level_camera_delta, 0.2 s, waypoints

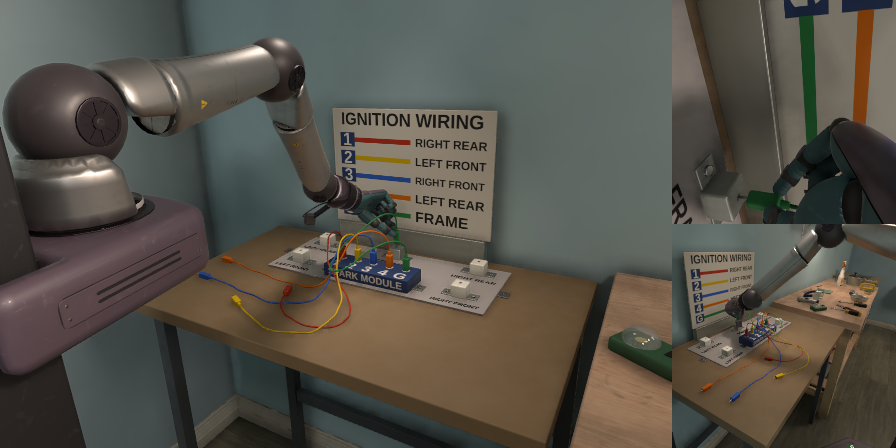R 117 425 1148, 69 70 -15, 30 -9 95, 2, tips 15 35 124, 16 59 125, 7 45 63, -10 43 56, -22 42 51. Base. Camera 503, -2 33 94, 100 5 0

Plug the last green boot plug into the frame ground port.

R500505499501500500498t502506498i501494498m500500501r500499501l500499501 B500500500
